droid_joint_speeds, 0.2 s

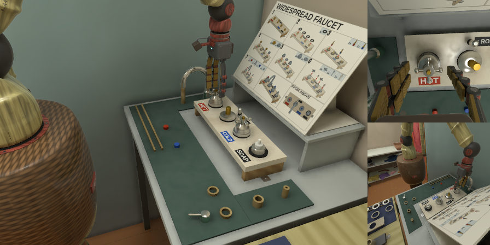R joints -30 31 30 73 0 46 17, 608 338 124, 1 0 -100, 24 -97 0, 72. Torso joints 253. Camera 398 -597 599, 8 83 -55, 100 -10 -1

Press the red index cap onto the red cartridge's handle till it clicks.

[-0.01, -0.19, -0.03, 0.11, 0.00, 0.12, 0.01, 0.75, 0.000]
